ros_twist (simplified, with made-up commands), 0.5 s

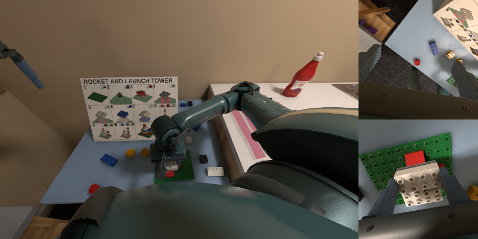R 290 -106 858, 1 1 -100, 39 92 1, 62. L 559 208 1140, 0 1 -100, 0 -100 -1, 110. Base. Head -30 46. Camera 99 -40 1309, 60 -35 -72, -50 -87 0

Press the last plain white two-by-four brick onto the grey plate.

right_twist: {linear: {x: -0.004, y: -0.003, z: -0.036}, angular: {x: 0.00, y: 0.00, z: 0.00}}
right_gripper: {position: 0.052}
left_twist: {linear: {x: 0.000, y: 0.000, z: 0.000}, angular: {x: 0.00, y: 0.00, z: 0.00}}
left_gripper: {position: 0.110}
cmd_vel: {linear: {x: 0.000, y: 0.000}, angular: {z: 0.000}}
head: {pan: 0.00, tilt: 0.00}
